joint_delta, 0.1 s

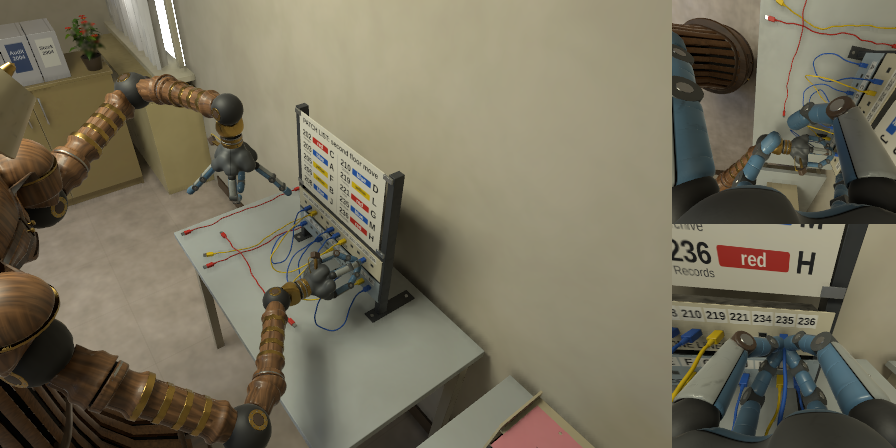R joints 35 56 -100 97 143 58 45, 881 -11 983, 99 15 -1, 11 -75 -65, 4, tips 0 -12 176, 13 0 177, 0 11 177, -11 -1 176. L joints 52 104 -76 114 109 -97 -50, 590 203 1198, -1 0 -100, 42 91 0, 20, tips 0 20 162, 144 0 159, 0 -20 162, -146 0 157. Torso joints 323. Base. Camera 374 -921 2049, 33 68 -65, 91 -42 2

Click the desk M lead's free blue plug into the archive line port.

R502499498503499501500525t500487502i512500502m501514502r486501502 L500500500500500500500499t500500500i503500497m500500500r500500500 B500500500
